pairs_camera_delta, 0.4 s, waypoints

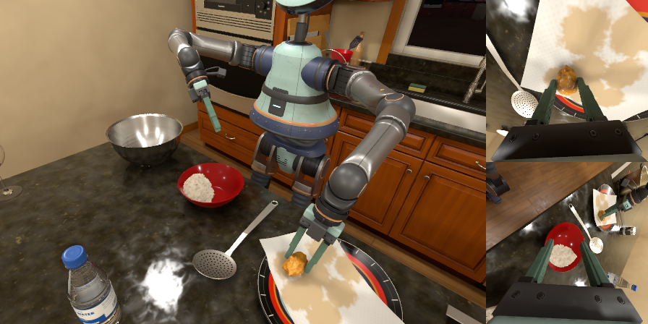R -81 -110 851, 39 92 1, 9 -2 -100, 54. L 130 228 636, -33 83 45, 79 50 -36, 41. Camera 576, 4 -83 -55

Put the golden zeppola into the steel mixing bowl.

R: position x=-15 y=-15 z=-6 rotation rx=-2.2 ry=-9.7 rz=-12.5 grip=+3 | L: position x=-14 y=-71 z=-13 rotation rx=-0.2 ry=+0.6 rz=+1.7 grip=-1
